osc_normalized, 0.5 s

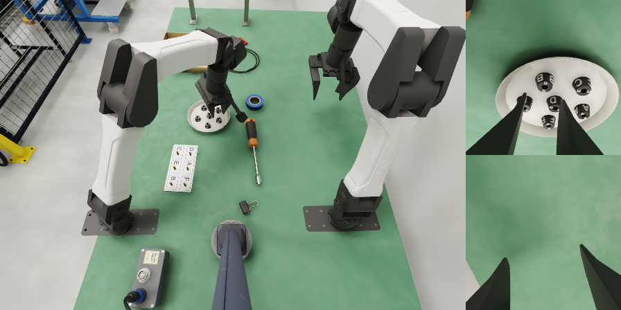R 396 -297 118, 0 -3 -100, 6 100 -3, 75. L 402 39 40, 20 17 -96, -47 88 6, 36. Camera -94 -1 628, 50 -1 -87, -2 -100 0

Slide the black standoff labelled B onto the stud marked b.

[0.000, 0.000, 0.000, 0.000, 0.000, 0.000, -1.00, -0.033, -0.012, -0.118, -0.084, -0.036, -0.002, 0.04]
